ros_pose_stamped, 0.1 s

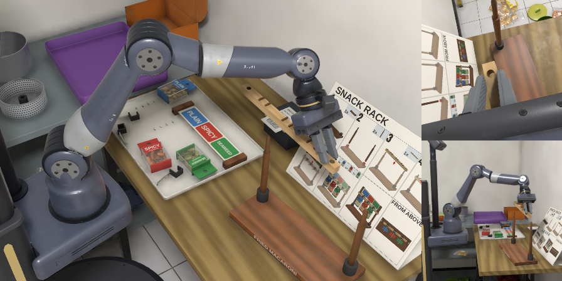R 481 -465 271, -8 -56 -83, -99 10 3, 20. Base. Camera -328 -943 1121, 50 55 -67, 74 -68 0
pose: {position: {x: 0.4808, y: -0.4650, z: 0.2713}, orientation: {x: 0.645, y: -0.706, z: 0.188, w: 0.226}}
gripper: {position: 0.0196}
base: {forward: 0.0000, left: 0.0000, turn_left: 0.000}

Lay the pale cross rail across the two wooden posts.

pose: {position: {x: 0.4643, y: -0.5120, z: 0.2853}, orientation: {x: 0.647, y: -0.699, z: 0.202, w: 0.227}}
gripper: {position: 0.0010}
